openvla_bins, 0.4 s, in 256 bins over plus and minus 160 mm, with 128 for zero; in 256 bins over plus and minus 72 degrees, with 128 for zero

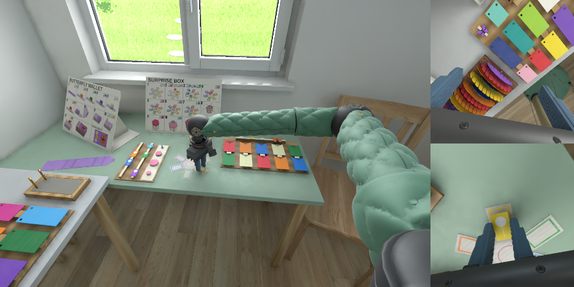R -64 102 866, -1 80 60, -61 47 -64, 23. L -713 199 141, 0 80 60, 90 -25 34, 110. Head -25 37. Camera 625, 0 -80 -60

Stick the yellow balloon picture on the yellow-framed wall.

128 132 131 128 128 128 77 128 128 128 128 128 128 255 128 128
